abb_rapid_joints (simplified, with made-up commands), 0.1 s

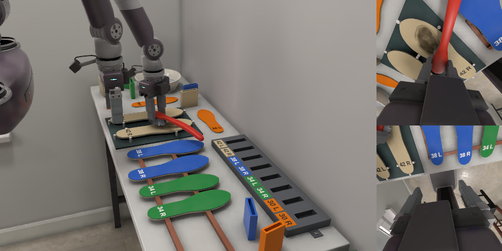R joints -34 26 28 106 0 20 34, 346 3 166, 0 0 -100, 0 -100 0, 94. L joints -5 54 23 78 4 23 -60, 502 147 68, 2 -3 -100, -87 -49 0, 37. Torso joints 804. Base. Camera 229 -943 598, 30 84 -46, 94 -33 0
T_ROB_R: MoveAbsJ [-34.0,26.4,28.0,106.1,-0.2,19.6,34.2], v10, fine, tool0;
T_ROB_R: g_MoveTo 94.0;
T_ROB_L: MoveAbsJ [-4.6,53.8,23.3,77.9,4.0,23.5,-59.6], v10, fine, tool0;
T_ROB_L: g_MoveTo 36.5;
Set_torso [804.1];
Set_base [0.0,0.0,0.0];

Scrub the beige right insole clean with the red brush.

T_ROB_R: MoveAbsJ [-34.0,26.5,28.0,106.0,-0.2,19.6,34.2], v10, fine, tool0;
T_ROB_L: MoveAbsJ [-6.2,55.7,23.4,76.5,5.1,22.7,-59.0], v150, fine, tool0;
T_ROB_L: g_MoveTo 27.6;
Set_base [0.0,0.1,0.0];
